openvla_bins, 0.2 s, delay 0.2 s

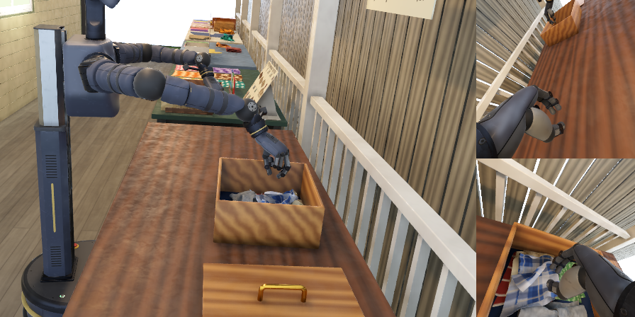R 118 44 1580, -5 93 38, 92 19 -35, 19, tips 15 30 124, 23 64 125, 6 64 125, -10 40 66, -21 39 60. L -127 -234 2239, -8 94 34, -60 -31 74, 23, tips 15 -28 124, 24 -66 125, 6 -65 125, -10 -40 66, -22 -39 60. Base. Camera 686, 8 -94 -33

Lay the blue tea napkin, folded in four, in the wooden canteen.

127 129 131 129 107 115 52 128 128 128 128 128 128 128 128 128 128 128 128 128 128 128 128 128 128 128 128 128 62 128 128 128 128 128 128 128 128 128 128 128 128 128 128 128 128 128 128
